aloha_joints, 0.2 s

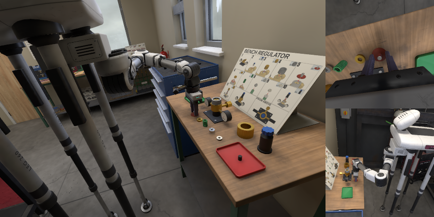R joints -73 94 99 137 -86 -81 -63, 567 32 871, 0 1 -100, 1 100 1, 31. Torso joints 654. Base. Camera 309 -633 1282, 12 88 -46, 96 -22 -17
[-1.273, 1.641, 1.728, 2.385, -1.504, -1.418, -1.099, 0.29, 0.654, 0.000, 0.000, 0.000]

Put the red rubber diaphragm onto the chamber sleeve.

[-1.273, 1.641, 1.728, 2.385, -1.504, -1.418, -1.099, 0.00, 0.654, 0.000, 0.000, 0.000]
